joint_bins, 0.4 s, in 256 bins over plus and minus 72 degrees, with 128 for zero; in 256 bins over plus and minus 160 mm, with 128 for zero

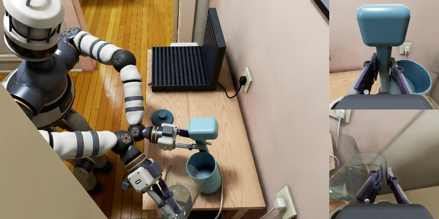R joints 158 29 34 96 -124 -62 65, 632 -322 968, 76 -48 -43, -13 -77 63, 9. L joints 124 -14 51 65 -158 -76 123, 665 -56 912, 99 11 1, 11 -99 1, 28. Torso joints 375. Camera 667 -494 1654, -18 58 -80, 96 29 0

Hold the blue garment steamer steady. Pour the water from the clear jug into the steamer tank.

127 123 126 124 126 131 119 0 129 127 125 129 129 127 131 0 128
